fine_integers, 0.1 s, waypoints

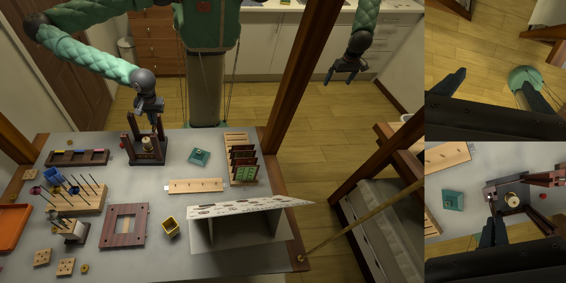R 628 -307 242, 0 0 -100, -10 -100 0, 4. L 478 598 284, 0 0 -100, 0 -100 0, 110. Base. Camera 1317 -161 937, -62 10 -78, 12 99 3
62828,-30668,24248,31362,-1511,-6,388,47829,59841,28362,-31416,-7,-6,11000,0,0,0

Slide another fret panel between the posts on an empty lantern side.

62865,-30730,18267,31429,-1566,-6,0,47857,59834,28350,-31425,11,28,11000,1,29,0
